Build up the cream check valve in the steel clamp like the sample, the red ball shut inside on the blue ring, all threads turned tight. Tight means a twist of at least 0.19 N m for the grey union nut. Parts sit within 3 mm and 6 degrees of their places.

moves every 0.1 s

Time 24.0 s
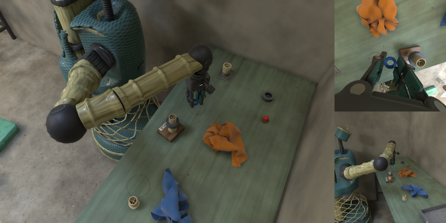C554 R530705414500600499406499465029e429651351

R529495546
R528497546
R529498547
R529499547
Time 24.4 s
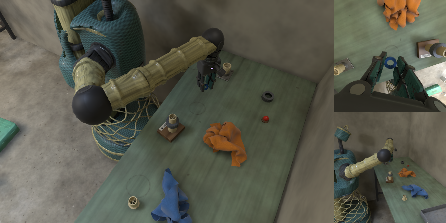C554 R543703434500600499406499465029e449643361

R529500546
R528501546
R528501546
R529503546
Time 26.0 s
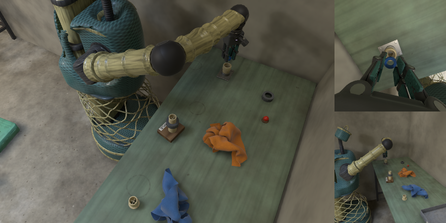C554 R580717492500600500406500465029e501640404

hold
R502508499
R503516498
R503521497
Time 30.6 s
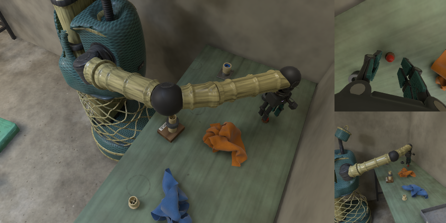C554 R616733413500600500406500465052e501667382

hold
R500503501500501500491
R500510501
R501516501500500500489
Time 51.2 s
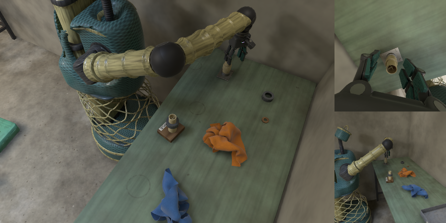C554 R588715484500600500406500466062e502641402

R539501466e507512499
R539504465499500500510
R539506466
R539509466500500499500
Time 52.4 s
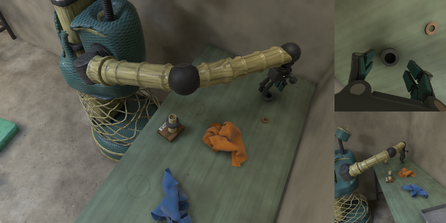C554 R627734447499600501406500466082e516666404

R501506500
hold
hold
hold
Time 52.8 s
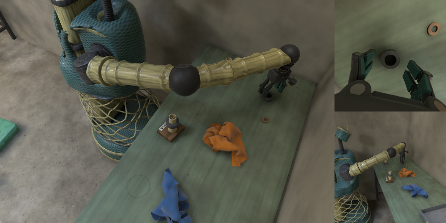C554 R628735447500600500406500466082e517666404

R500507500500500500493
R500514500500500500491
R500518500
R500517500
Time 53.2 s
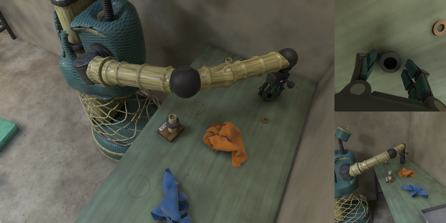C554 R628741447500600500406500466073e517669403

R500513500e501502500
R500508500
hold
hold
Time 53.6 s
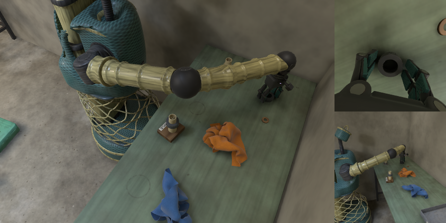C554 R628745447500600500406500466073e518670403

R500500500
hold
R500500500500500500460
R500499500500500500460
R500499500500500500460
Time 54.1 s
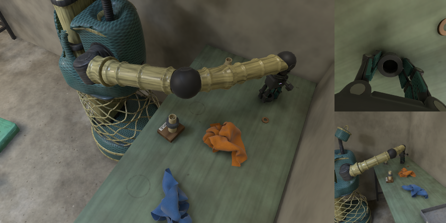C554 R628744447500600500406500466055e518670403

R500500501500500500490
R500499500500499500490
R499490500500493500490
R498479501500487500500
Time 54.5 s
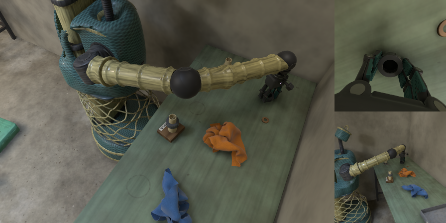C554 R628743447500600500408500462054e517669403

R494467505500484500500
R489460511500483500500
R481458518500483500500
R474462524500484500500
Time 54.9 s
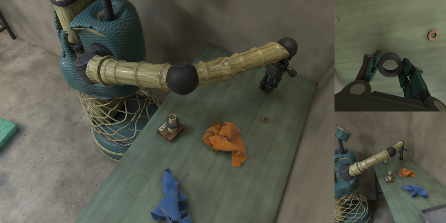C554 R623727452500600500420500440054e514662402

R469468528500484500500
R465474531500483501500
R463479533500483501500
R462484534500484501500
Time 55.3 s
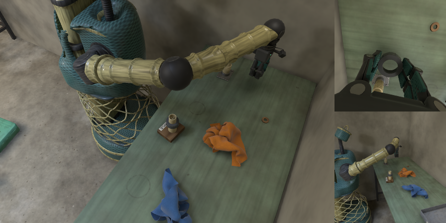C554 R608715465501600500438500422054e508653400

R461488535500484501500
R460492536500484501500e492488500
R460496536501484501500e494490500
R462500535501483501500
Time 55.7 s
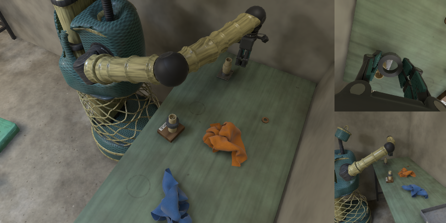C554 R592711481501600499459500409054e504648399

R468507529500483501500
R475512523500484501500
R486517513501484501500
R495519504501485501500
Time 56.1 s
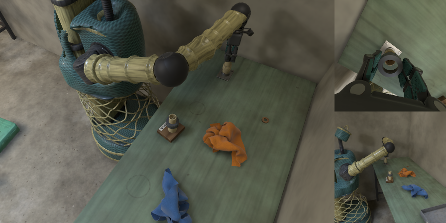C554 R581716491501600499483500401054e505649399

R499517500500490501500
R500512501
R500506501
hold
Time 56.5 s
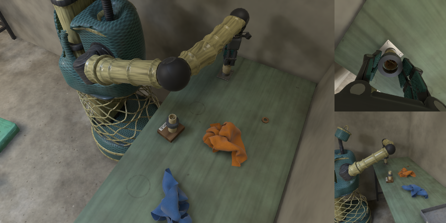C554 R581721491500600499492499400054e506653398

hold
hold
R500502501
R500505500
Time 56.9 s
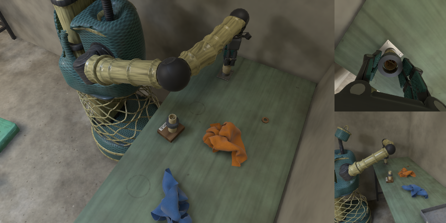C554 R581721491500600500492500400054e506653398

R500505500
R500503500
R500502500
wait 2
R500500500
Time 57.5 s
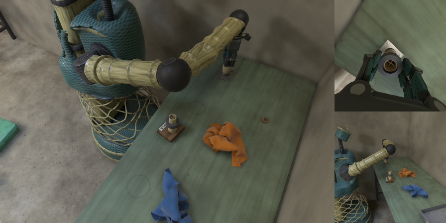C554 R581723491500600499492499400054e506654398

R500499500
R501499500
R501500500
hold
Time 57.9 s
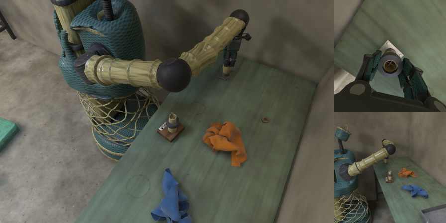C554 R581723491500600500492500400054e507654398

R500501501
R499500501
hold
hold
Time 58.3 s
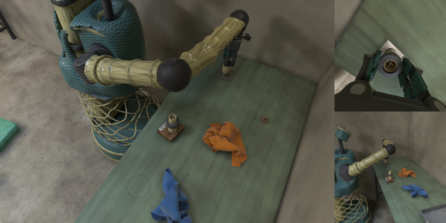C554 R581723491500600500492500400054e507654398

R499500499
R500500499
hold
hold
R500501501
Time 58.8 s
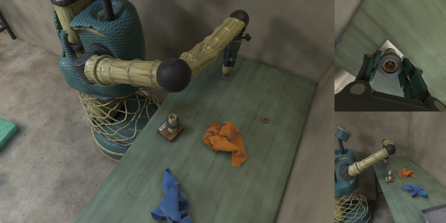C554 R581723490500600500492500400054e507654398

hold
hold
hold
R499506500
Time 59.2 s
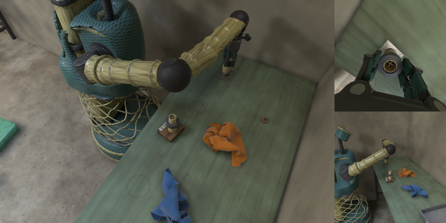C554 R581723491500600500492500400054e507654398

R499511500
R500511500
R500508500
R500506500
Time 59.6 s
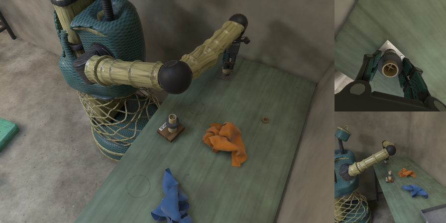C554 R581728491500600499492499400054e507656397

R500505500
R500503501
hold
hold
R499501500500515500500
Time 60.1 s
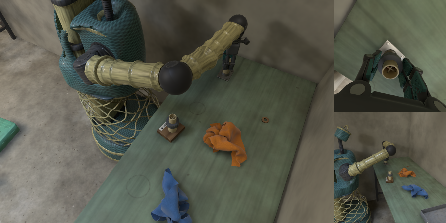C554 R581729491500600500492500400054e508657397

R500501500500530500500
R500501500500541500500
R500501500500548500500e493478510
R500501500500551500500
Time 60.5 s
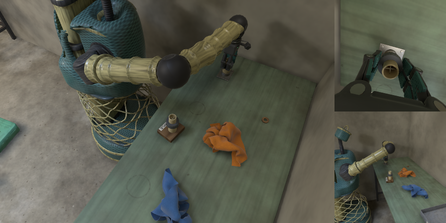C554 R581729491500600500439500421054e506650400

R500501500500551500500
R500501500500551500500
R500501500500550500500e492476515
R500501500500550500500
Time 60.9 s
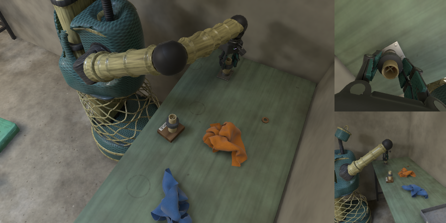C554 R581729491500600500401500486054e503640406

R500501500500551500500
R500501500500551500500e491475520
R500501500500551500500
R500501500500551500500
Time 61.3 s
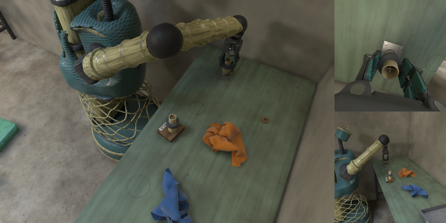C554 R581729491500600500419500559054e499629414

R500501500500551501500e491475527
R500501500500551501500
R501501500500550500500
R501501500500550500500e490477532
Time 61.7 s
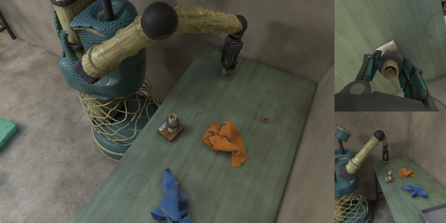C554 R581729491500600500474500597054e495619426

R501501500500551500500
R501501500500551500500e489479536
R501501500500551500500
R501501500500551500500e489483540
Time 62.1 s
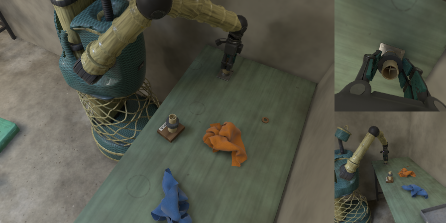C554 R581729491499600500557500582054e491610442

R501501500500550499500
R501501499500550499500
R501501499500549500500e494492527
R501501499499542500500e499498506
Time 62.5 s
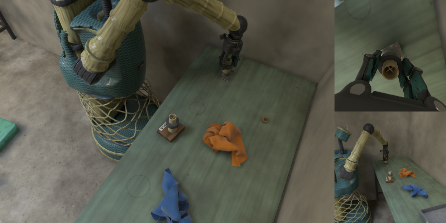C554 R581729491500600501596500529054e487605456

R501501499499532500500e502502491
R501501499500518500500
Re501501496
hold
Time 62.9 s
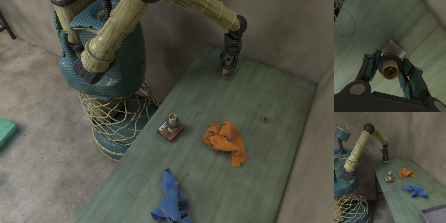C554 R581729491500600500599500489054e488605454

hold
R501501500499499500516
hold
hold
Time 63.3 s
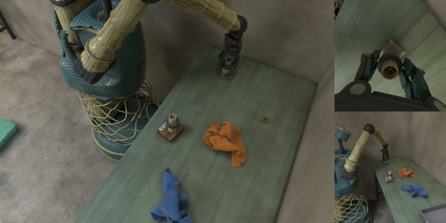C554 R581729491500600500599500489061e488605454

hold
R499499500500497500500e501502492
R499500501500485500500e507510467
R500500500500471500500e513520445
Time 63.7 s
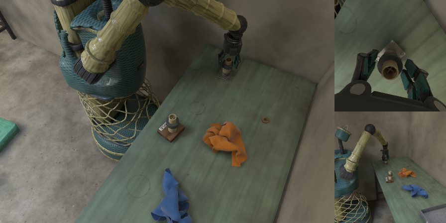C554 R581729491500600499600500499070e489607448

R501500499501459500500
R500500500500451500500
R499500502500448500500
R500500501500448500500
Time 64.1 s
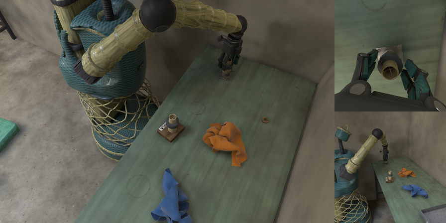C554 R581729491500600499583500556070e495617428

R500500499500448500500
R500500500500448500500
R500500501500448500500
R500500500500448500500e508524477
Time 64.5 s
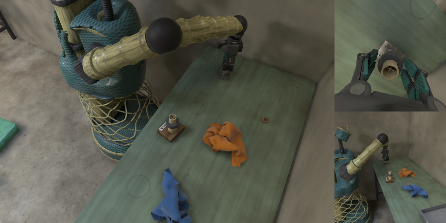C554 R581729491500600500508500600070e499629414

R499500500500448500500
R499500501500448500500
R500501500500448500500
R501501500500448500500
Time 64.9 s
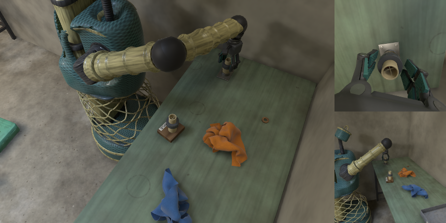C554 R581729491500600500435500576070e503640406

R500500501500447500500
R499500501500447500500
R500500500500448500500
R500500500500448500500
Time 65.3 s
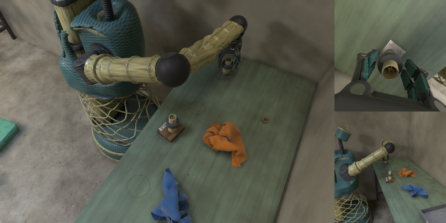C554 R581729491500600500401500516070e506651399

R500500501500447500500e506518493
R500500501500448500500
R500500500500448499500
R500501500500448499500
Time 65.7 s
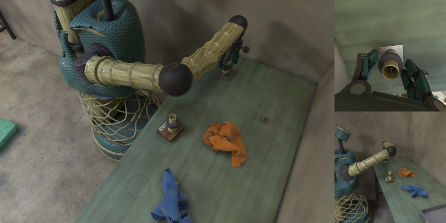C554 R581729491500600500419500441070e508659396

R500500500499448500500
R499499500499449500500
R500500501500458500500e501506498
R500501500500469500500
